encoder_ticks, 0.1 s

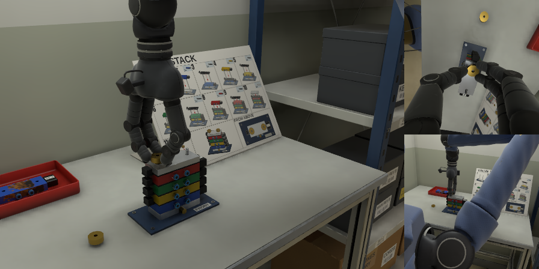R joints 141 29 -117 114 -72 40 169, 639 -109 141, 0 1 -100, 100 3 0, 16, tips 0 -20 177, 15 19 178, -15 18 177. Torso joints 412. Base. Camera 152 331 427, 61 -71 -36, -76 -65 0
3656,2382,718,3350,1225,2500,3975,16,0,-20,177,15,19,178,-15,18,177,412,0,0,2048

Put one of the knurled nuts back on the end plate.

3663,2379,713,3349,1226,2501,3871,20,0,-22,176,15,23,178,-15,22,177,412,0,0,2048
